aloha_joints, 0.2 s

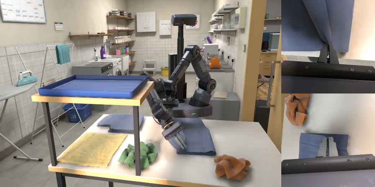R joints 15 63 20 56 2 31 -7, 755 -162 835, 55 48 -68, -1 -81 -59, 4. L joints -66 53 -16 96 1 48 36, 315 -148 834, 0 0 -100, -29 -96 0, 3. Torso joints 442. Base. Camera 1790 -434 1415, -96 5 -27, 6 100 -3
[-1.143, 0.933, -0.278, 1.674, 0.025, 0.839, 0.631, 0.03, 0.268, 1.095, 0.350, 0.974, 0.033, 0.547, -0.122, 0.04, 0.442, 0.000, 0.000, 0.000]

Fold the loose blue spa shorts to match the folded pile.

[-1.151, 0.934, -0.287, 1.668, 0.036, 0.848, 0.624, 0.32, 0.268, 1.090, 0.350, 0.972, 0.034, 0.554, -0.120, 0.32, 0.442, 0.000, 0.000, 0.000]
